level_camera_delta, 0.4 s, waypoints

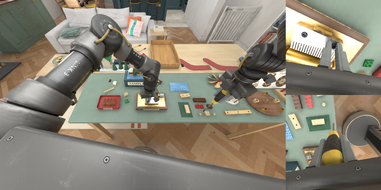R 361 371 251, 0 100 0, 12 0 -99, 29. L 35 591 370, -5 100 -2, -97 -5 -22, 9. Base. Head 10 54. Camera 667, 0 81 58, 100 0 0

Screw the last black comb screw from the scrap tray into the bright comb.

R500500500500500500471 L500500500500500500516 B500500500 E499500
